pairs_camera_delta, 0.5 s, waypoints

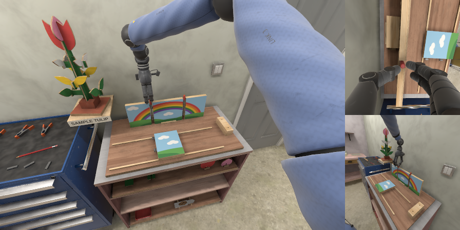R -144 -102 858, 5 81 58, 23 56 -80, 17, tips 0 -16 177, 15 17 177, -15 31 178. Base. Head -9 39. Camera 687, 0 -78 -63

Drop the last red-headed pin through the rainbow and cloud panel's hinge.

position x=+8 y=-21 z=-60 rotation rx=-0.4 ry=-0.4 rz=+0.5 grip=+35 thumb thumb_x=+0 thumb_y=-21 thumb_z=+0 index index_x=+0 index_y=+18 index_z=+1 middle middle_x=+0 middle_y=+9 middle_z=+0 | base forward=+0 left=+0 turn_left=+0.0
